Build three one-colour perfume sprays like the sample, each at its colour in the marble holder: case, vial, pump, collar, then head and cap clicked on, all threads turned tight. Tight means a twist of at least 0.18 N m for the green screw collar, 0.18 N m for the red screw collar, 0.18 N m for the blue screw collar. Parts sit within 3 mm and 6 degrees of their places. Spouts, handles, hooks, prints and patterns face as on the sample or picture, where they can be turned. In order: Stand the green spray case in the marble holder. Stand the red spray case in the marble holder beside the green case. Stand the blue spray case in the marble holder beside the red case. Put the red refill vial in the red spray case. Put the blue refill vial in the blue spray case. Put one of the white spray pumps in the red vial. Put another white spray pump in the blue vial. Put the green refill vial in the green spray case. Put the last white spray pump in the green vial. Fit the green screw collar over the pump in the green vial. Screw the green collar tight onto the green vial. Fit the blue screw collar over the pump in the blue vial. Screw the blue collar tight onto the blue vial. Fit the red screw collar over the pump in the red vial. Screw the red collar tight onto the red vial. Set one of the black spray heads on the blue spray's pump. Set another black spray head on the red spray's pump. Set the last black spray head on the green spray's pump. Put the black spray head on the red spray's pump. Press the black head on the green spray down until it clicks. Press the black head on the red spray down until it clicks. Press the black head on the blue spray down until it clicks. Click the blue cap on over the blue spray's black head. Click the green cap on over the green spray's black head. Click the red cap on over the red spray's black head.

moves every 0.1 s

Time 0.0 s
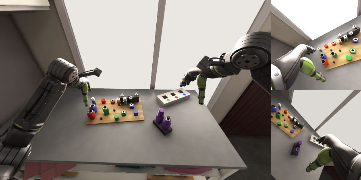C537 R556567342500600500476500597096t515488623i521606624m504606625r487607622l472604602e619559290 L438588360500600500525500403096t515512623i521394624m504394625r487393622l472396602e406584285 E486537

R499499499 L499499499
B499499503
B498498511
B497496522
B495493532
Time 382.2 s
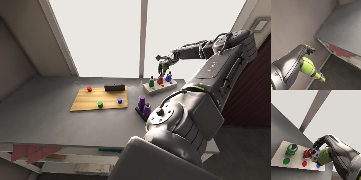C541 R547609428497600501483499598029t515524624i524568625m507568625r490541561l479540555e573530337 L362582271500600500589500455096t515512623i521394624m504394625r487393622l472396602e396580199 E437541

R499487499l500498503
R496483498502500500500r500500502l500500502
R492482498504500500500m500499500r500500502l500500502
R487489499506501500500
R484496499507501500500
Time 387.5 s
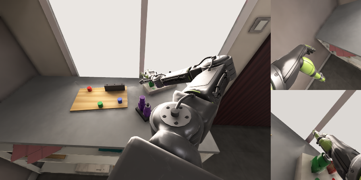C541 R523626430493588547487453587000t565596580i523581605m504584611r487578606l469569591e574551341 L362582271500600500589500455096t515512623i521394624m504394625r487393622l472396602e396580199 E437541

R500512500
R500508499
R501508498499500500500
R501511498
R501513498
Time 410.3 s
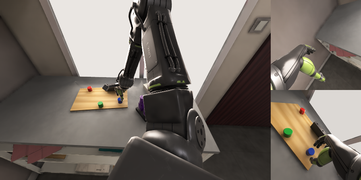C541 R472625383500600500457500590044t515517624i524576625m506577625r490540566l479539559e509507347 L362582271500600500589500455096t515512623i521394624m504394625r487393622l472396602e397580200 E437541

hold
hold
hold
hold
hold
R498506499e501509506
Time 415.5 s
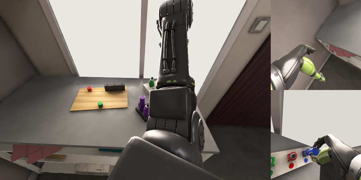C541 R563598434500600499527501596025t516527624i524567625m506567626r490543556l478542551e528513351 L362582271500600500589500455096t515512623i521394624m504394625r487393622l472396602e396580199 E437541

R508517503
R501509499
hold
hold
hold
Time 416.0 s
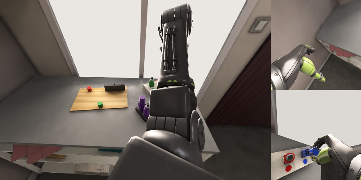C541 R565603435501600500529500596025t516527624i524567625m506567626r490543556l478542551e530516352 L362583271500600500589500455096t515512623i521394624m504394625r487393622l472396602e396580199 E437541

R501499499
hold
Rt500521493
hold
hold
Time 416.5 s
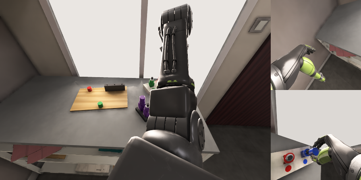C541 R565603435501600500529500596025t515527624i524567625m506567626r490543556l478542551e530517352 L362583271500600500589500455096t515512623i521394624m504394625r487393622l472396602e396580199 E437541

R498500501t502528490i498486496m500485494
R497503503500500499500t502529489m500484493
R497508502t502530489i498485495
R498511501
R500512499
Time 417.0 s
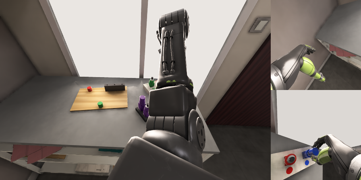C541 R564607436502600500529500596024t515527624i524566625m507567625r490543556l478542551e530520354 L362583271500600500589500455096t515512623i521394624m504394625r487393622l472396602e396580199 E437541

R500511499
R500510498
R500508498
R501507498
R501510498500500500500
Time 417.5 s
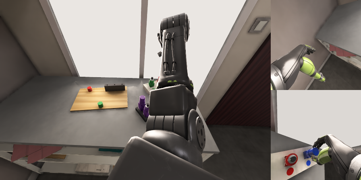C541 R564611437502600501529498596024t514527624i524566625m507566625r490543556l478542551e531522356 L362583271500600500589500455096t515512623i521394624m504394625r487393622l472396602e396580200 E437541

R501513498t504530489i497487496
R501515498
hold
hold
R501506497
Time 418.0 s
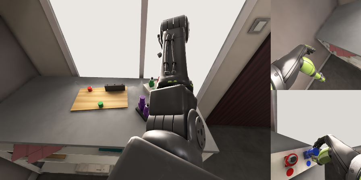C541 R564612438503600502528498596024t514526624i523565624m507566624r490543556l478542551e532523357 L362583272500600500589500455096t515512623i521394624m504394625r487393622l472396602e396580201 E437541

R501500497
R501499498
hold
hold
hold
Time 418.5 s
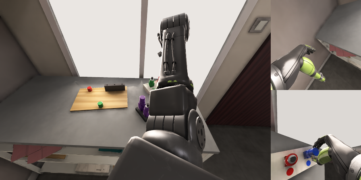C541 R564611437502600501529499596024t514526624i523566625m507566624r490543556l478542551e531522355 L362582271500600500589500455096t515512623i521394624m504394625r487393622l472396602e396580200 E437541

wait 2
Rt502517496i499493499m499492498
R500500498500499500500t499500500i500499500m500499500
Rt500498500i500502500m500502500
R501499498499499500500t500496500i500504500m501504500
R501490497t501491499i500510500m500510500r500499502l500499501
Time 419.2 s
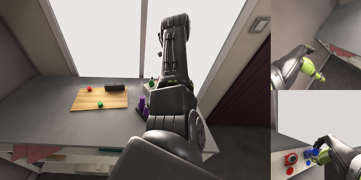C541 R564611436502600500527499596031t514523625i524569625m507569625r490543556l478542551e531522355 L362582271500600500589500455096t515512623i521394624m504394625r487393622l472396602e396580199 E437541

R497481496i500512500m500511500r500497503l500500503
R483478490501498500500t501495500i500507500m500506500r500498506l500499504
R469483483500495500500t501499500i500501500m500501500
R457493477500494501500r500500503l501498505
R450502473500493501500t500501500r500500502
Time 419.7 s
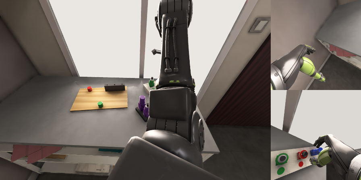C541 R549604429502600501520499598045t515516624i524576625m507576625r490540562l478540557e527510349 L362583271500600500589500455096t515512623i521394624m504394625r487393622l472396602e396580199 E437541

R447506472500492500500r500500502
R448506472499492500500r500500502l500500502
R449506473499493501500r500500502
R448506472500493501500r500500502
R448506472500493501500
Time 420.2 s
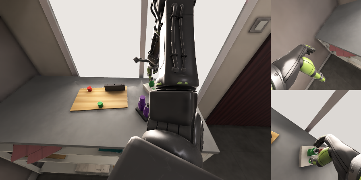C541 R520608414502600501506499600044t515517624i524576625m507576625r490540565l478539560e523501343 L362583271500600500589500455096t515512623i521394624m504394625r487393622l472396602e396580199 E437541

R448506472500492501500
R448507473500492500500
R448507473499492501500e496502502
R448506473499493501500e508507506
R448506472500493501500e515513511
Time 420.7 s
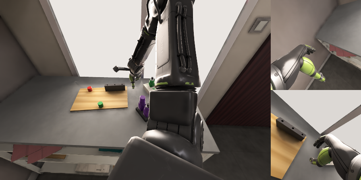C541 R490613399501600500492500600044t515517624i524576625m507576625r490540566l478539560e522501343 L362583271500600500589500455096t515512623i521394624m504394625r487393622l472396602e397580200 E437541

R449507472500492501500e516521516
R449506473500492501500e506524517
R448505473500493500500
R447506472500492500500e475516512
R447506472500492501500e473518511
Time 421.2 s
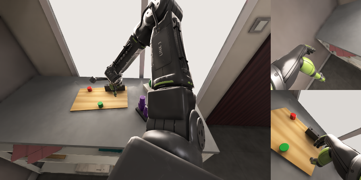C541 R464616385501600500479500598044t515517624i524576625m507576625r490540566l478539560e519511350 L362583271500600500589500455096t515512623i521394624m504394625r487393622l472396602e396580199 E437541

R448506473500493502500e474520510
R454508476500493501500e471519507
R462510479500494501500e474520506
R475512486e482518506
R489513493500499501500e488513504
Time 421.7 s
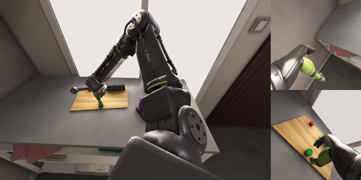C541 R442623374501600500469500595044t515517624i524576625m507576625r490540566l478539560e505521354 L363583271500600500589500455096t515512623i521394624m504394625r487393622l472396602e397580200 E437541

R497508497500499501500e493506501
hold
R501498499
hold
hold
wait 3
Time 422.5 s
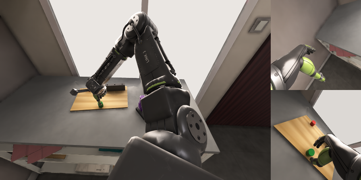C541 R441625373500600500469500595044t515517624i524576625m507576625r490540566l478539560e504522354 L362582271500600500589500455096t515512623i521394624m504394625r487393622l472396602e397580200 E437541

R499506499
R497512499
R498514499
R499512499
R500506499
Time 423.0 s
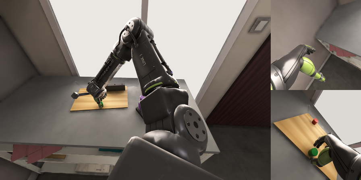C541 R440631373500600500469500595044t515517624i524576625m507576625r490540566l478539560e500526355 L362582271500600500589500455096t515512623i521394624m504394625r487393622l472396602e397580200 E437541

hold
hold
Rt500505500i500496500m500496500
hold
Ri500496500m500496500
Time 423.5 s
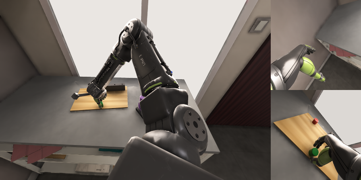C541 R440631374500600500469500595038t515520624i524573625m507573625r490540566l478539560e500527355 L362582271500600500589500455096t515512623i521394624m504394625r487393622l472396602e397580200 E437541

Rt500504500i500496500m500496500
Ri500496500m500496500
Rt500503500i500496500m500496500
Rt500504500i500496500m500496500
Rt500504500i500496500m500496500
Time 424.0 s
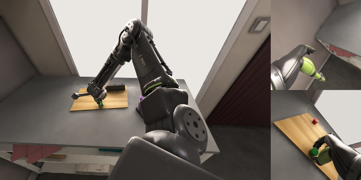C541 R440631374500600500469500595028t515524624i524567625m507568625r490540566l478539560e500527355 L362582271500600500589500455096t515512623i521394624m504394625r487393622l472396602e397580200 E437541

Rt500499500i500496500m499500500
Rt500504499i500499499m500498499
R501499498t501513497i499496499m500495498r500500498l501500498
Rt502521495i499494498m500492497r500500497
Rt501515496i499494499m499494498l501500497
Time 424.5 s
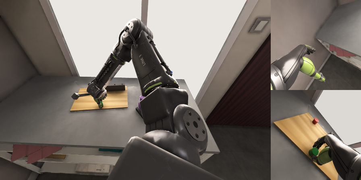C541 R440631373500600500469500595025t515527624i524567625m507567625r490540564l479539558e500527355 L362582271500600500589500455096t515512623i521394624m504394625r487393622l472396602e397580200 E437541

Rt501514496i499492498m499492497r500500497
Rt501514496r500500497l501500498
Rt501515496l500500498
Rr500500497l500500498
R501497499t501516496i499491498m500491498l500500498
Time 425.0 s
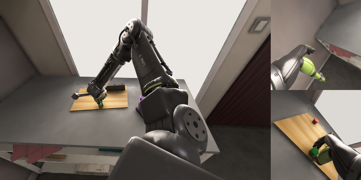C541 R440631373500600500469500595025t515527624i524567625m506567625r490540560l479540555e500527355 L362582271500600500589500455096t515512623i521394624m504394625r487393622l472396602e397580200 E437541

R503490500r500501497l500501498
R507482503500501500500t501517495m500491497l500501498
R521480510500503500500t501518495l500501498
R535482517500504500500r499501498l500501498
R545483521500505500500t501519495e548494502
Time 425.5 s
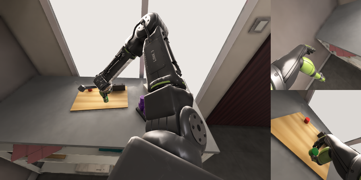C541 R452623380500600500473500596024t515526624i524566625m506566625r490541557l478541552e513523356 L363582271500600500589500455096t515512623i521394624m504394625r487393622l472396602e397580200 E437541

R549484523500506500500t502520494i498490497m500491496r499501499l500501499e551495499
R551484524500507500500m500490496r500502499e551497495
R550484523500506499500e546493490
R550484524501506499500e537487486
R551483525501507499500e527480483
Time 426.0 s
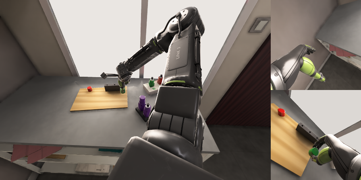C541 R479615393499600500485500599024t515526624i524566625m506566625r490543556l478542551e539519352 L362583271500600500589500455096t515512623i521394624m504394625r487393622l472396602e396580199 E437541

R551483524500507499500e519477481
R552483525500507499500e513477481
R552484524501507499500e509479482
R552483525501507500500
R551483524500507500500
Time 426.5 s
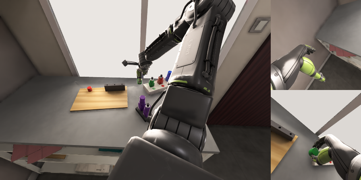C541 R505607406500600500496500600024t515526624i524566625m506566625r490543556l478542551e547507342 L362582271500600500589500455096t515512623i521394624m504394625r487393622l472396602e396580199 E437541

R549483524500506499500
R546485522501506499500
R539488518501505499500
R527495512500503500500
R516502507500502500500
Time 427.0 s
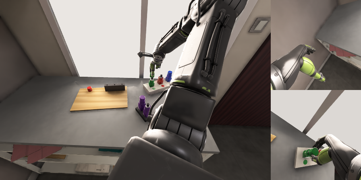C541 R527601418500600500506500600024t515526624i524566625m506566625r490543556l478542551e549504338 L362582271500600500589500455096t515512623i521394624m504394625r487393622l472396602e396580199 E437541

R508503503
hold
hold
hold
hold
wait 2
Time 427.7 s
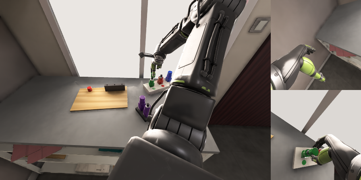C541 R529603419500600500507500600024t515526624i524566625m506566625r490543556l478542551e549505339 L362582271500600500589500455096t515512623i521394624m504394625r487393622l472396602e396580199 E437541

R499502500501500500500t502527491i498486496m500487495
R497505501t502529489i498486495m500486494
R498509501501500501500t502530489i498484495m499485494e496505507
R499512499m499485494e497507507
R500512498
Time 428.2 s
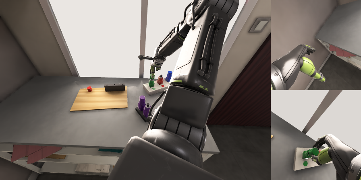C541 R528607419500600501507499600023t514527624i524565625m506566625r490543556l478542551e547508342 L362583271500600500589500455096t515512623i521394624m504394625r487393622l472396602e396580199 E437541

R500511498
R501508499
R501507498
R501511498
R501514499
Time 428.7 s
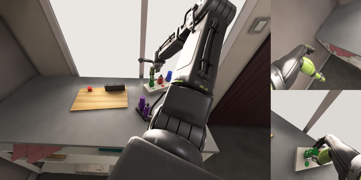C541 R528610421500600503507497600024t514526624i524564625m506565624r490543556l478542551e549511344 L362582272500600500589500455096t515512623i521394624m504394625r487393622l472396602e396580200 E437541

R501516498
R501517498t504532488i498487496
hold
hold
R501502499
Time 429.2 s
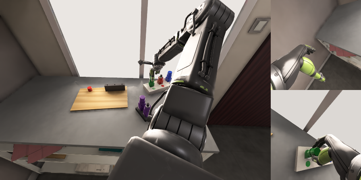C541 R528613421500600503507497600023t513526624i525563625m505566624r490543556l478542551e551514345 L362582272500600500589500455096t515512623i521394624m504394625r487393622l472396602e396580201 E437541

R500491497
R500490497
Rt505530490i496485495m500485494
hold
hold
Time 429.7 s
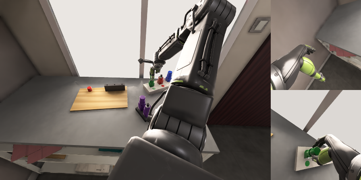C541 R528611419500600502507498600023t514527624i524565625m506566625r490543556l478542551e549511343 L362582271500600500589500455096t515512623i521394624m504394625r487393622l472396602e396580199 E437541

hold
hold
hold
hold
hold
hold
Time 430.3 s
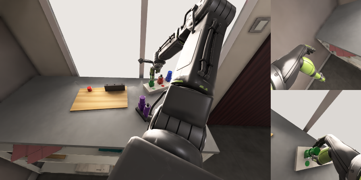C541 R528611419500600502507499600023t515527624i524565625m506566625r490543556l478542551e549511343 L362582271500600500589500455096t515512623i521394624m504394625r487393622l472396602e396580199 E437541

Re511507499
R500499499e521513498
Re523516497
Re522517497
Rt503530489e521518497
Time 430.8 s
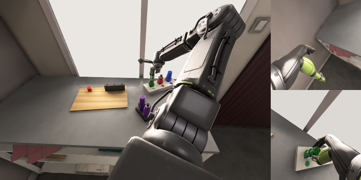C541 R528611419499600501507499600023t515527624i524565625m506566625r490543556l478542551e559517342 L362582271500600500589500455096t515512623i521394624m504394625r487393622l472396602e396580199 E437541

R499498499e517517498
Re516518498
R500498499e516518497
Re514518497
Re512518498
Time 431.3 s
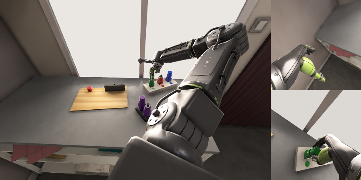C541 R528611419500600501507499600023t514527624i524565625m506566625r490543556l478542551e568527340 L362583271500600500589500455096t515512623i521394624m504394625r487393622l472396602e396580199 E437541

Re511518498
R500498499e510518498
Re509518498
R499498499t502529489m500484493e509520498
Re508519498
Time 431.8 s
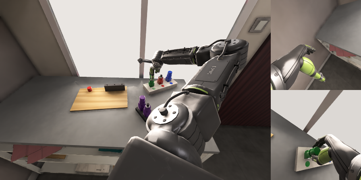C541 R528611419499600501507499600023t513527624i524565625m506566625r490543556l478542551e573537339 L362583271500600500589500455096t515512623i521394624m504394625r487393622l472396602e396580199 E437541

R500498499501499500500e506519499
Re506518498
Re504517499
Re503516499
R500499499e503517499
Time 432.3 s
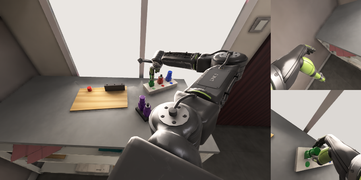C541 R528611419500600501506499600023t512527624i524564625m506566625r490543556l478542551e577546337 L362582271500600500589500455096t515512623i521394624m504394625r487393622l472396602e396580199 E437541

Rt505530489e502513499
hold
hold
hold
R500498499
hold
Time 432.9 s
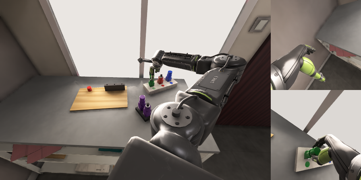C541 R528611419500600501507499600023t513527624i524565625m506566625r490543556l478542551e577549337 L362582271500600500589500455096t515512623i521394624m504394625r487393622l472396602e396580200 E437541

R501499499499500501500
R502500499497500501500
R502500499498500501500
R500500499
R501501499t505529490
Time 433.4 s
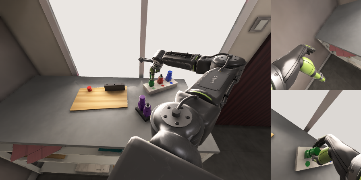C541 R528611419498600499506502600023t513527624i524565625m506566625r490543556l478542551e577549337 L362582271500600500589500455096t515512623i521394624m504394625r487393622l472396602e396580200 E437541

R500501499
R500501498
R500502498
hold
hold
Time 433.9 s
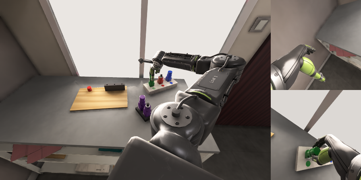C541 R528613419498600499506501600023t514526624i524565625m506566625r490543556l478542551e577549337 L362582271500600500589500455096t515512623i521394624m504394625r487393622l472396602e396580200 E437541

hold
hold
hold
R501499499
hold
R502499499
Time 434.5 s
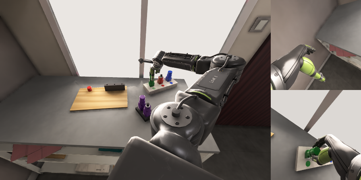C541 R529613419498600499506501600023t514526624i524565625m506565625r490543556l478542551e577549338 L362582271500600500589500455096t515512623i521394624m504394625r487393622l472396602e396580200 E437541

hold
R501500499
R500501499
hold
hold
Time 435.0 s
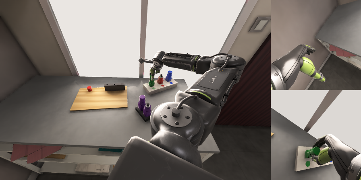C541 R529613420498600499506501600023t514526624i524565625m506565624r490543556l478542551e577549338 L362582271500600500589500455096t515512623i521394624m504394625r487393622l472396602e396580200 E437541

hold
hold
hold
R500498499
R500496499
